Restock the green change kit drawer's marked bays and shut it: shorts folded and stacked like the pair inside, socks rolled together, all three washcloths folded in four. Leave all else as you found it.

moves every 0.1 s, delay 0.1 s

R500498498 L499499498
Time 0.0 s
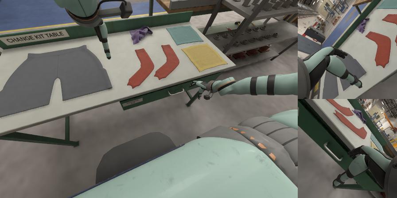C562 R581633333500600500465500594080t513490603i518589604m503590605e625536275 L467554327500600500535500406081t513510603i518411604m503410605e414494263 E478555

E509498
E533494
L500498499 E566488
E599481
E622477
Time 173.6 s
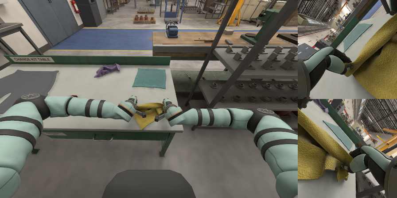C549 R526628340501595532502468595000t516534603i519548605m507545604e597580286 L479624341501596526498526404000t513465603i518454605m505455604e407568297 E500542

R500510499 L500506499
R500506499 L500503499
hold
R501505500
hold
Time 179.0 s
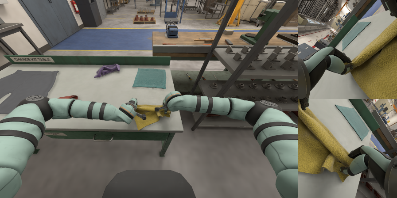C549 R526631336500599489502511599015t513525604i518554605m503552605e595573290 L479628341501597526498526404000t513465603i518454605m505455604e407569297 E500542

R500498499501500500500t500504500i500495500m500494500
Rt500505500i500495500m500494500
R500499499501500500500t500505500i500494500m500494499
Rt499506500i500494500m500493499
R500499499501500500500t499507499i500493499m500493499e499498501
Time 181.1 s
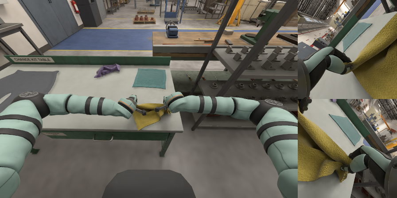C549 R526623338500600506502494600001t513529605i518544606m504543607e597570290 L479621342501598522498522402000t513465603i518454605m505455604e407565298 E500542

R499478504507500500500 L500481502497500500500e500484503
R499484502505500500500 L500486501498500500500
R500490501503500500500 L500491501499500500500
hold
hold
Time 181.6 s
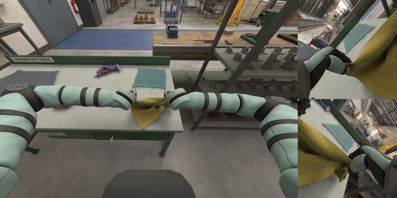C549 R526613341500599517502483599001t513530605i518544606m504544607e598567290 L479613343501598518498518402000t513465603i518454605m505455604e406558299 E500542

R500498499
hold
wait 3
R500501499501500500500 L500499498
R500504498502500500500 L500501498
R500509497502500500500e499505499 L500503498
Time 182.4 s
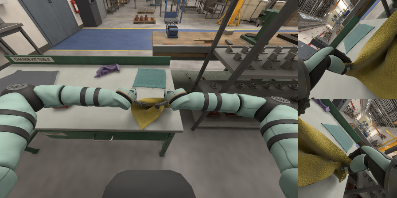C549 R526613341500598518502482598001t513530605i518544606m504544607e598567290 L479613343501598518498518402000t513465603i518454605m505455604e406558299 E500542

R500514497503500500500e498508499 L500505498
R500517496504500500500 L500507498
R500519494505500500500 L500509498
R500519492505500500500 L500509498
R499518492504500500500 L500508498
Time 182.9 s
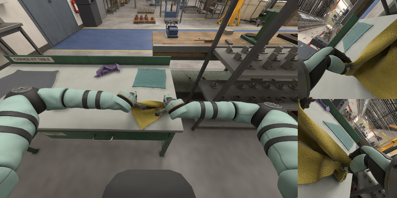C550 R526622339501597524502476597001t513530605i518544606m504544607e597573289 L479617342501598518498518402000t513465603i518454605m505455604e407560298 E500542

R500517491504500500500 L499508498
R500516490505500500500 L499509498
R500514490506500500500e498512494 L500508498
R500512490506500500500 L500505498
R500508492505500500500 L500503498
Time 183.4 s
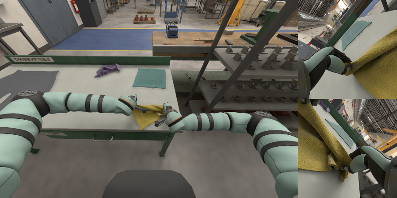C549 R526632335501594533502467594001t513530605i518545606m504544607e597582285 L479623342501598518498518402000t513465603i518454605m505455604e407564298 E500542

R500506494503500500500 L500502499
R500504496
R500504498500500500500 L500499500
hold
hold
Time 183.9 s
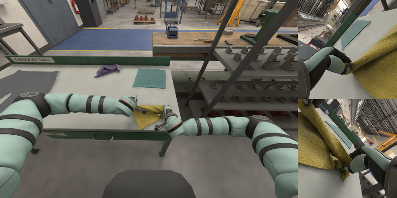C549 R526633334501592538502462592001t513530605i519545606m504544607e597585284 L479624342501598518498518402000t513465603i518454605m505455604e407565298 E500542

R500503498503500500500t506540476
R500503496507500500500t504533483i497478488m501487492
R501503496507500500500t501513494i499494496m500499496
R501502496505500500500t500504499i499499499m500501498
R501501497504500500500t500496500i499505499m501506499
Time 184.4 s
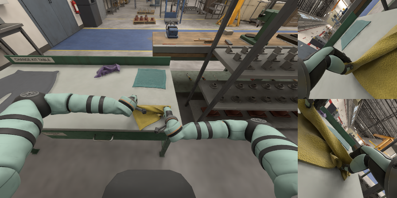C549 R526633333501589547502453589003t513531604i518547606m503547606e597587282 L479624342501598518498518402000t513465603i518454605m505455604e407565298 E500542

R500499497503500500500t500498500i499501499m501502499
R500499497502500500500t500492500i499506498m501507499
R500499497502500500500t500494500i500502498m501503499
R500498497502500500500t500488500i500508498m501509499
R500497497502500500500i500504500m500503500
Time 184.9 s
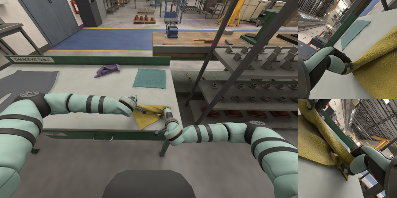C549 R525633332501586551502449586012t513528604i517553604m504554605e597589280 L479624342501598518498518402000t513465603i518454605m505455604e407565298 E500542

R500497497t500483500i500507501m499507500
R501498497501500500500m499503501e499499502
R501498497t500483500i500506501m500506501e499499502 L500499499
R500499497501500499500t500485500e499500500
R500499497t500483500i500505500m500505500
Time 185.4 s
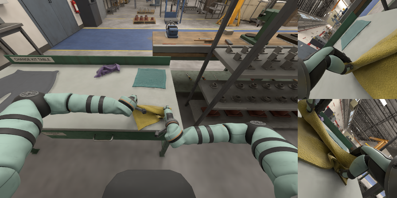C549 R526631330501585553502447585033t513516603i518562605m504562605e597589280 L479624342501598518498518402000t513465603i518454605m505455604e407565298 E500542

R501499497501500500500t499484500i500504500m500504500
R501499497t499483500i500505500m500505500
R500500497t499483500i500505500m500505500
R500500498t500484500i500505500m500505500
R501500498501500500500t500484500i500503500
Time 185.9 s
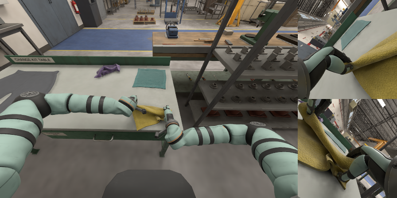C549 R525631330501584554502446584048t512508603i518569605m504569605e598590280 L479624342501598518498518402000t513465603i518454605m505455604e407565298 E500542

R501501498
Rt500499501i500495500m500497500
Rt501514499i500488499m500493499
Rt502527496i500481497m500489498
Rt502529493i500481496m500488497
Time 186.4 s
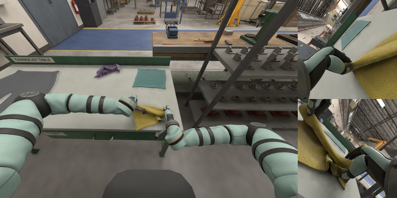C549 R526631329501584555502445584039t513513605i518563605m504567605e598590280 L479624342501598518498518402000t513465603i518454605m505455604e407565298 E500542

Rt501517495m500489498
Rt500504499i500494500m500492500
Rt499496502i500498501
Rt499495502i500499501m500497501
hold
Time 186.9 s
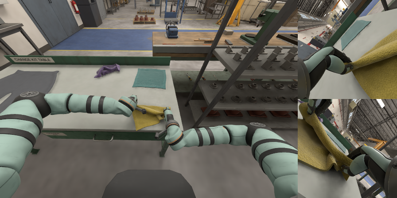C549 R526631329501583555502445583010t514529602i518550604m504554604e598591279 L479624342501598518498518402000t513465603i518454605m505455604e407565298 E500542

Rt500497501i500500501m500498501
Rt500497501
hold
Rm500499500
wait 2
Rt500499500 L500497501
L499495503499500500500
L498493506
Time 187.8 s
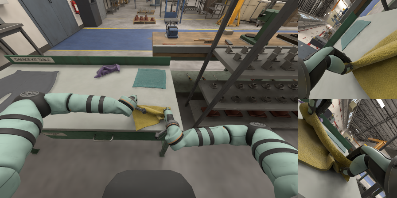C549 R526631329501583555502445583014t513524604i518550605m504551605e598590279 L479623343501598517498517402000t513465603i518454605m505455604e407565298 E500542

L498491510498500500500
L498491512498500500500
Rt500499501 L498491514498500500500
L498491514498500500500
L498493514498500500500
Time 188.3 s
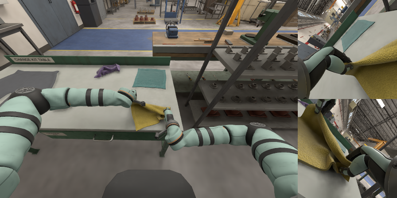C549 R526631329501583555502445583015t513523604i518550605m504551605e598590279 L478620350500599514498514401000t513465603i518454605m505455604e408562299 E500542

L499494514498500500500e505493504
Rt500501500 L499495513498500500500
L499496513498500500500
Rt500499500i500506501m500506501 L499497514498500500500
Rt500494500i500512501m500511501 L500499513498500500500
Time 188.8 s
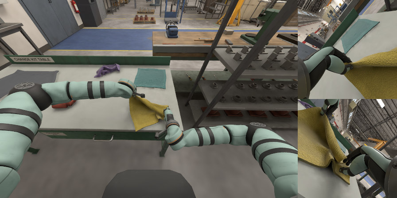C549 R526631329501583555502445583015t513523605i518550605m504551605e598590279 L478617357500600509498509400000t513465603i518454605m505455604e410558300 E500542

Rt500488500i500516500m500516500 L500501513498500500500
Rt500486500i500516500m500515500 L500503513498500500500
L500504512498500500500
Rt500493500 L500505512498500500500
Rt500493500m500502500 L500507512498500500500
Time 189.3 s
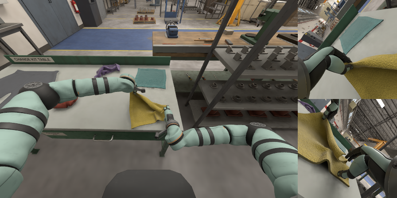C549 R526630329501583555502445583046t513512605i518570606m504570605e598590279 L478620365500600505498505400000t513465603i518454605m505455604e414559302 E500542

Rt500493500 L501509512
Rt500493500 L501510512499500500500
Rt500493500 L501510510498500500500
Rt500492499 L501509508
L500506506499500500500
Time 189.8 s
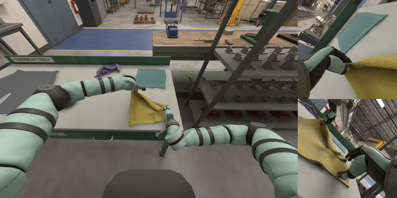C549 R526630329501583555502445583048t513510605i518571606m504571605e598590279 L479626372500600501498501400000t513465603i518454605m505455604e420563303 E500542

Rt500492499 L500503503
hold
Rt500493500
L500498499
Rt500493500
R500500499t500497501
R500498499499501500500i500499500
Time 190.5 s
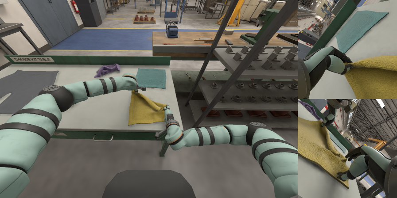C549 R526630329501583555502445583051t513508604i518571606m504571605e598590279 L479627373500600500498500400000t513465603i518454605m505455604e422564304 E500542

R500494500497501500500t500501501i500498500m500498500
R499488502495502500500t500505500i500497500
R499482504493503500500t501516498i500491499m500495499e497493507
R498480505491504500500t500502500i500497500m500497500e495492509
R497482507490505500500t500503500i500496500m500496500e492494509
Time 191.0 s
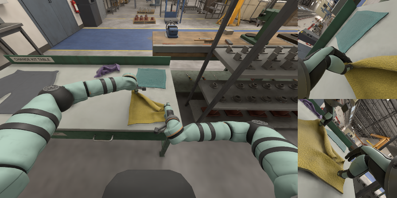C549 R525625330503588547505453588038t513516604i518565605m504568605e597589280 L479627373500600500498500400000t513465603i518454605m505455604e422564303 E500542

R496488508489506501500t500511498i500490499m500493499e490497508
R495494510489507502500t500501500i500498500m500497500e487499509
R493497513489507502500t500502500i500499500
R489497515489507502500t499496501m500500501
R487497516489508502500i500501500
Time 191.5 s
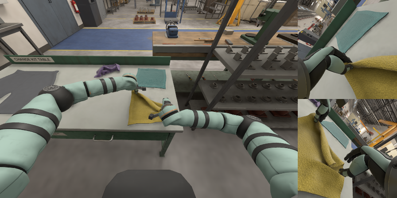C549 R523621336504596526518473595031t513519604i518561605m504563605e591587285 L479627373500600500498500400000t513465603i518454605m505455604e422564303 E500542

R487498516489508503500t499500500i500499500m500497500
R488498515489508503500t500501500m500498500
R490498512489508503500i499500500m500499500
R494498507490507502500t501506499i500497500m500499500
R498501503492505502500t500501500i500499500m500499500
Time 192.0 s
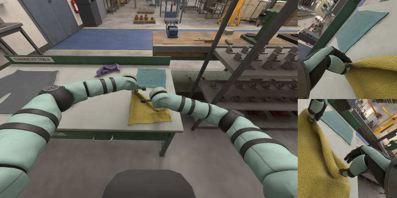C549 R517621344501600504533496594030t512518605i517561605m504561605e578587291 L479627373500600500498500400000t513465603i518454605m505455604e422564303 E500542

R499508500495503502500
R500513499497502501500
R501516499497502501500
R501516499498502501500e499503498
R500511499499501501500
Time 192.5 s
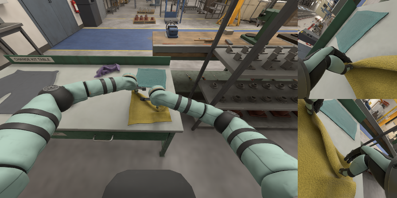C549 R516628344498600494539506592027t513520605i518560605m504560605e575588291 L479627373500600500498500400000t513465603i518454605m505455604e422564303 E500542

R500506499
hold
R500499499
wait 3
Rt500501500m500499500
Rt500505500i500495500m500495500
hold
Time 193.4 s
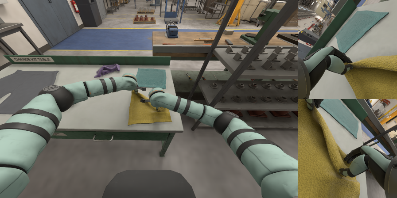C549 R516631344498600494539506592027t513520605i518560605m504560605e575589291 L479628373500600500498500400000t513465603i518454605m505455604e422564303 E500542

Rt500505500m500495500
Rt500504500i500495500m500495500
Rt500505500i500495500m500495500
Rt500505500i500495500m500495500
Rt500505500i500495500m500495500
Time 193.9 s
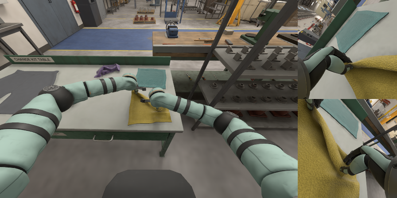C549 R516631344498600494539506592013t513526605i518552605m504552605e575589291 L479628373500600500498500400000t513465603i518454605m505455604e422564303 E500542

Rt500505500i500495500m500494500
Rt500505500i500495500m500494500
Rt500505500i500494500m500494500
Rt500506500i500494500m500494500
Rt500506500i500494499m500494500
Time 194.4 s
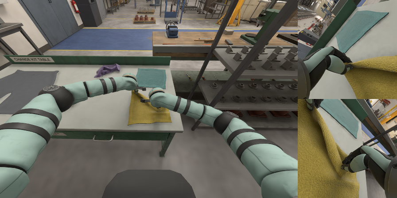C549 R516631344498600494539506592000t513533605i518546606m504544606e575589291 L479628373500600500498500400000t513465603i518454605m505455604e422564303 E500542

Rt500506499i500494498m500495499
Rt501512496i499492497m500495497
Rt503529487i497481491m501490494
Rt506540477i496474484m502486491
Rt507540475i496472483
